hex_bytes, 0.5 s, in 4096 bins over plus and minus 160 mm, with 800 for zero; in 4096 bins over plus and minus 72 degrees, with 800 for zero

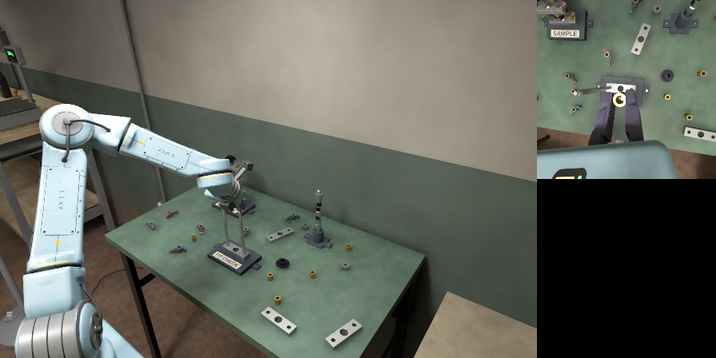R -109 556 890, 24 82 53, 91 0 -41, 16. Base. Camera 767, -2 47 88, 100 5 0

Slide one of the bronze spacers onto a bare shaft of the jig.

7A8801880800800800FFF800800800
